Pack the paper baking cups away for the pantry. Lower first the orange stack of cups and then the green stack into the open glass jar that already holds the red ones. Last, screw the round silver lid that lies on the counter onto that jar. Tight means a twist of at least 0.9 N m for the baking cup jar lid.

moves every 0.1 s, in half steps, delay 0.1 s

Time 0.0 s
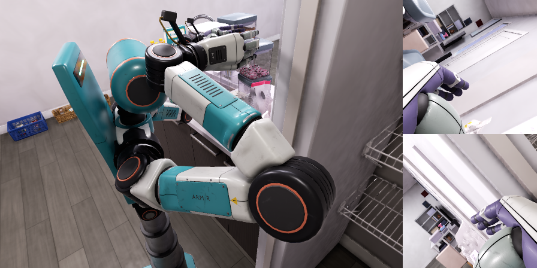C536 R516540402524509597597495476093t515490622i521603619m504605623r487605619l472601598e527570306 L530561509583483446445494417093t515510622i521397619m504395623r487394619l472399598e463648501

hold
L504500499
L500498500i501500500r500508502l500502501
L496498499i502500500m501500500r500536501l501519507
R498498500 Lm502500500r501558485l504543503
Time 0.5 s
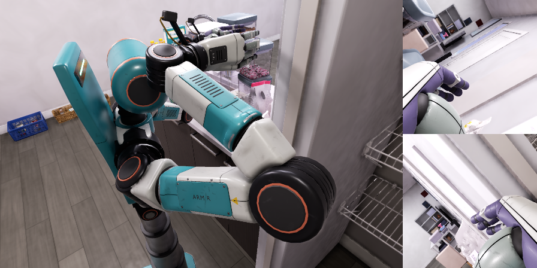C536 R516540402524509597597495476093t515490622i521603619m504605623r487605619l472601598e527570306 L531561509583483446445494417093t515510622i522397619m504395623r487399621l472400599e464648501

Lr503561465l509561482
Li501500500r504540462l509549468
Lr503517471
Ll503508483
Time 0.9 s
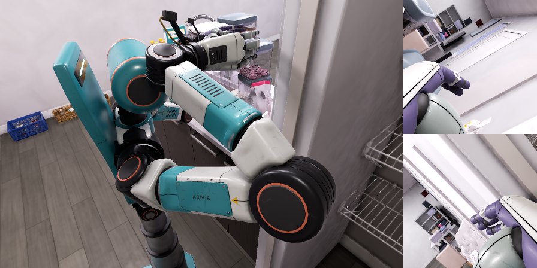C536 R516540403524509597597495476093t515490622i521603619m504605623r487605619l472601598e527570306 L531561509583483447445494417093t515510622i524397619m506395623r491467585l480465578e464648501

R500500500
R501504506498498500500 Lr500501497
R502508516498494502500 Ll501500498
R506516535494486503500 Ll501500499
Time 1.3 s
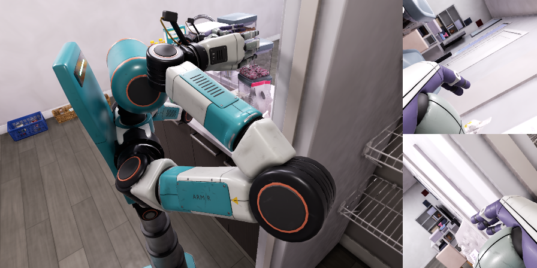C536 R517541404522510597597496478093t515490622i521603619m504605623r487605619l472601598e528570307 L531561509583483446445494417093t515510622i524397619m506395623r491469579l481468571e464648501

R509526556489480505500
R511532572487474506500
R510538582485470508500
R510542584485468508500
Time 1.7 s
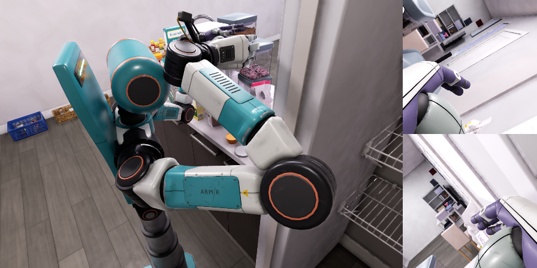C536 R518547417506519598600498494093t515490622i521603619m504605623r487605619l472601598e532574312 L531561509583483447445494417093t515510622i524397619m506395623r491469578l482468571e464648501

R506550581487468506500
R501560573489470505500
R494572566489472505500
R488580559492474503500 L499500494502502500500t500496500i500503501m500504500
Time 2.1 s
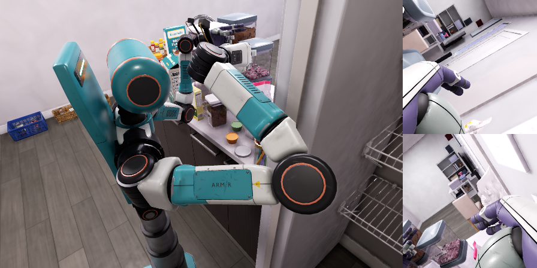C536 R517562436480529593598504520093t515490622i521603619m504605623r487605619l472602598e540585324 L531561509583483447445494417093t515510622i524397619m506395623r491469578l482468571e464648501

R485586557494476503500 L498504484506504503500t500495500i500504501m500505500
R483590552494476503500e513558524 L500508466511506507500t500495500m500505500
R482590550496476501500e509560523 L501512448519510510500t500497500m500503500
R480592546498478502500e507568523 L501514432525514513500
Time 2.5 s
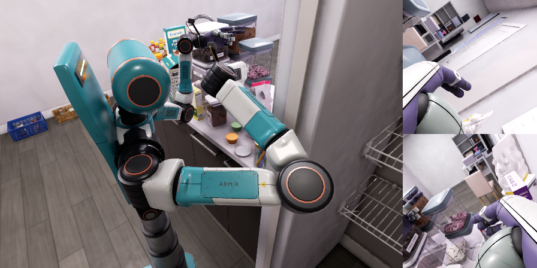C536 R514581448462533587592507538093t515490622i521603619m504605623r487605619l472602598e543598330 L532563502581492441441498419089t515504622i524401620m506400623r491469578l482468571e463648502

R477594539500480502500e501572520 L500516421528514516500t500499500i500502501m500501500
R478598531502482502500 L500520417528516516500i500501501
R478602528503484504500 L502520420528516516500
R477604519505488505500 L502520420528516518500
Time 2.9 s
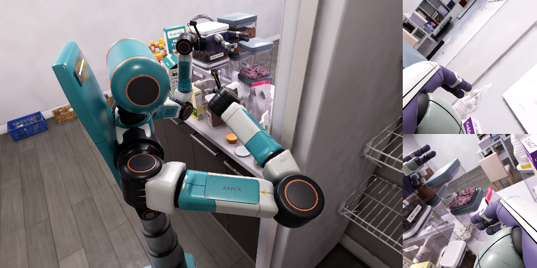C536 R508603455449531581586509551093t515490622i521603619m504605623r487605619l472602598e542616334 L532568484573515433432507427087t515504622i524402621m506401623r491469578l482468571e462644505

R480602512508490503500 L502518418528516518500
R484600496508492503500 L503518416528516516500
R492602483508498503500e459582457 L503520416530516516500
R496602471508502503500e443592444 L503520414530518516500
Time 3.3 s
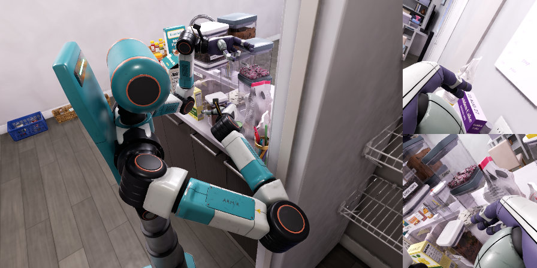C536 R505626455444525579583508556093t515490622i521603619m504605623r487605619l472602598e535636329 L532574466562539431423512438087t515504622i524402621m506401623r491469578l482468571e466636508

R497602463510502503500e419608439 L503520416528518518500
R498596455508506501500e399608435 L508524420528516518500
R498592449506510501500e387592433 L515530427528516516500
R496582437502516500500e376574428 L522538436528516516500
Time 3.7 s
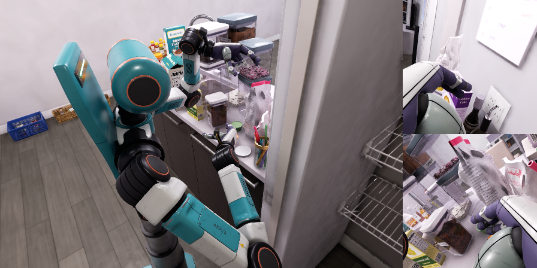C536 R505644447447520582584506553093t515490622i521603619m504605623r487605619l472602598e520653318 L534579450549558435415514449087t515504622i524402621m506401623r491469578l482468571e473629507

R495574425498520498500e365558422 L531548447528516516500
R494562419496524498500e354544427 L536554454528514516500
R494554421496524498500e347532436 L537556460526514515500
R494552421496524498500e339518447 L537554464525514513500
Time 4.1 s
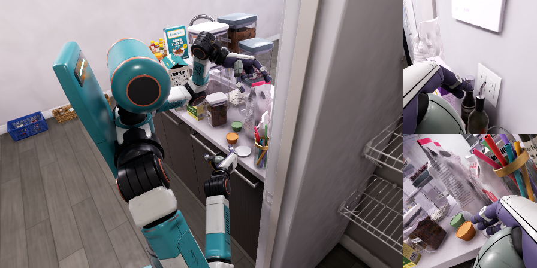C536 R504660431460522589592504540093t515490622i521603619m504605623r487605619l472602598e492666302 L540591439533576444408513462087t515504622i524402621m506401623r491469578l482468571e480625502

R492554416494526497500e337502453 L539558463525514513500
R493556412492528497500e340484460 L541560461526514515500
R493556410495528495500e347468469 L541560459528514516500
R493556412497528496500e359460480 L541560459528514516500
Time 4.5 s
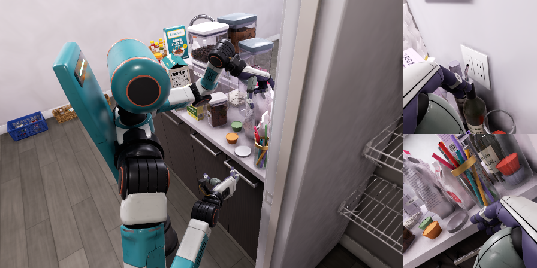C536 R504672413479527594598503521093t515490622i521603619m504605623r487605619l472602598e457666290 L549604432518589458403507475087t515504622i524402621m506401623r491469578l482468571e487624497

R494554421496526498500e378460493 L537558462525514513500
R496546433496522499500e403466502 L532550468521512511500
R498532451496516499500e435476506 L523534479515508508500
R496518469498510500500 L510518485509506505500
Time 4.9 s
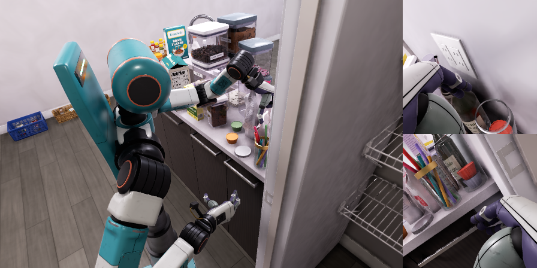C536 R504683395497531595600500503093t515490622i521603619m504605623r487605619l472602598e429656287 L556617424504597474401500486087t515504622i524402621m506401623r491469578l482468571e494622489

R498508488500506500500 L505508495
R502502498 L504502499
hold
hold
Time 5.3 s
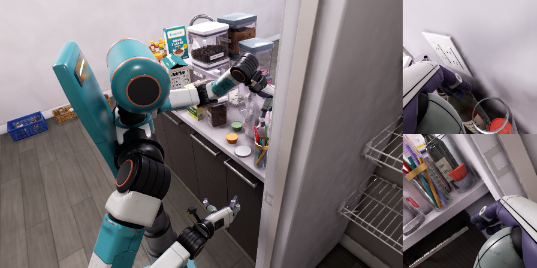C536 R504684394500531595600500500093t515490622i521603619m504605623r487605619l472602598e426655288 L557619424503597476401500487087t515504622i524402621m506401623r491469578l482468571e495622488

hold
hold
L498498502
R498498502 L496498501
hold
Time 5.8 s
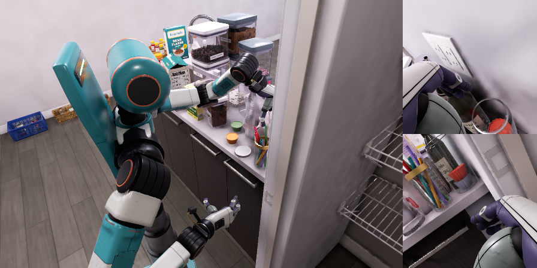C536 R504684394500531595600500500093t515490622i521603619m504605623r487605619l472602598e427655288 L557618423503597476401500487087t515504622i524402621m506401623r491469578l482468571e495622488

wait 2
R500500500 L500500500
hold
Re502492500 Le498498500
Re504488501 L500500500e494494499
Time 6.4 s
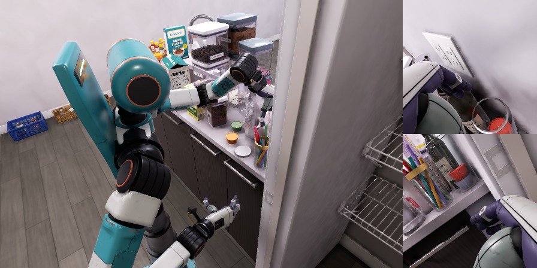C536 R504684394499531595600500500093t515490622i521603619m504605623r487605619l472602598e427655288 L557618424503597476401500487087t515504622i524402621m506401623r491469578l482468571e494622488

Re506486501 Le492492501
Re506484501 Le492492501
R498502500e506482501 Le490490503
Re508480501 Le490490503
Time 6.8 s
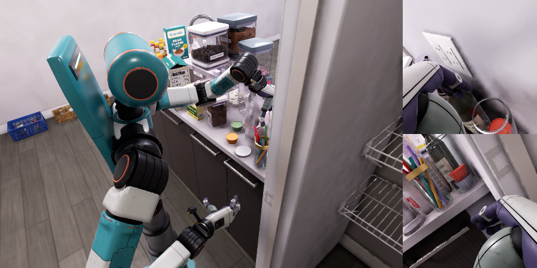C536 R504684394499531595600500501093t515490622i521603619m504605623r487605619l472602598e428652288 L557618424503597476401500487087t515504622i524402621m506401623r491469578l482468571e493620488

Re510478501 Le488488502
R500500500e510474503 Le486486502
Re512472503 Le484484502
Re514472504 L498502500e484482502
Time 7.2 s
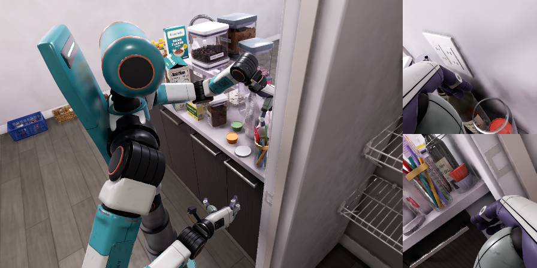C536 R504684394499531595600500500093t515490622i521603619m504605623r487605619l472602598e429647288 L557618424503597476401500487087t515504622i524402621m506401623r491469578l482468571e490617489

Re514472504 Le483482504
Re513472506 Le484482502
Re513472506 Le484480502
Re513472506 Le486480502
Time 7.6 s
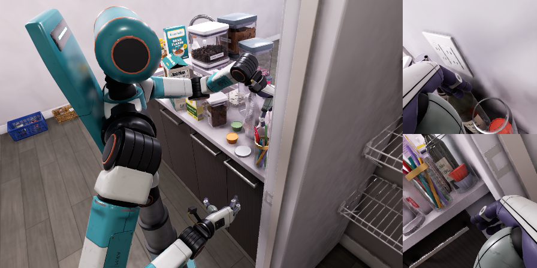C536 R504684394499531595600500500093t515490622i521603619m504605623r487605619l472602598e433641289 L557619424503597476401500487087t515504622i524402621m506401623r491469578l482468571e487613489

Re513474506 L498498500e486482500
R500500500e513474508 Le486482500
R502500500e515474508 Le486480500
Re515474510 Le486480500
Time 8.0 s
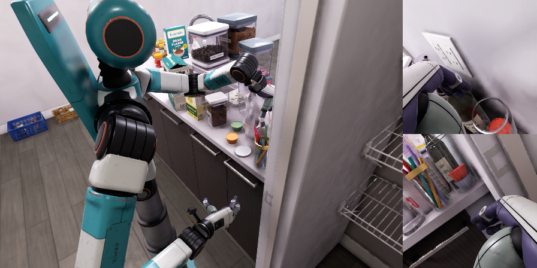C536 R503684394499531595600500501093t515490622i521603619m504605623r487605619l472602598e435635291 L557619424503597476401500487087t515504622i524402621m506401623r491469578l482468571e484609490

Re515474510 Le486480500
Re513474510 Le486478500
Re515474512 Le486478500
Re512474514 Le486478498
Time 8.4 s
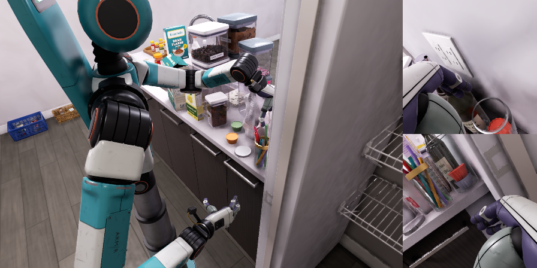C536 R503684394499531595600500501093t515490622i521603619m504605623r487605619l472602598e439628293 L557619424503597476401500487087t515504622i524402621m506401623r491469578l482468571e480603490

R500498500e514474514 Le486478498
Re514474514 Le486476498
Re514476514 Le488478498
Re511480511 L500498500e490482499
